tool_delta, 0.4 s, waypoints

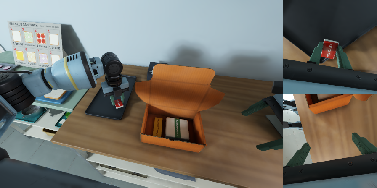R 356 342 186, -34 94 8, 22 -1 98, 110. L -117 446 389, -2 100 -1, 92 3 40, 35. Base. Camera 492, 0 71 70, 100 0 0

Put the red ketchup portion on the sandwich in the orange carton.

R500500500 L476476423500500525497 B500500500
